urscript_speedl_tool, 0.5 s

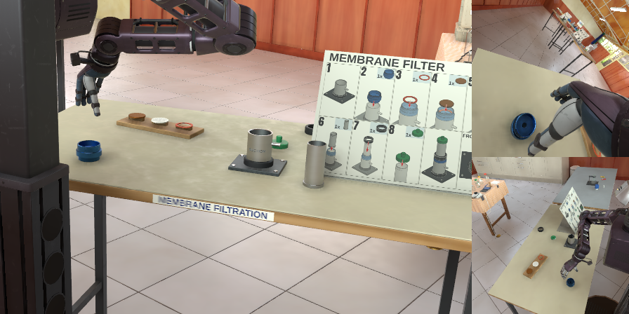R -315 416 1533, 0 100 0, -55 0 83, 81, tips 13 -10 103, 18 89 104, 3 90 105, -11 90 102, -24 88 86. Base. Camera 1342, 2 32 95, 100 -5 0

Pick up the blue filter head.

speedl(in_tool([-0.001, 0.000, 0.042, 0.00, 0.00, 0.00]), a=5)
rq_move(0)
set_thumb([0.000, 0.000, 0.000])
set_index([0.000, 0.000, 0.000])
set_middle([0.000, 0.000, 0.000])
set_ring([0.000, 0.000, 0.000])
set_little([0.000, 0.000, 0.000])
set_base([0.000, 0.000, 0.000])
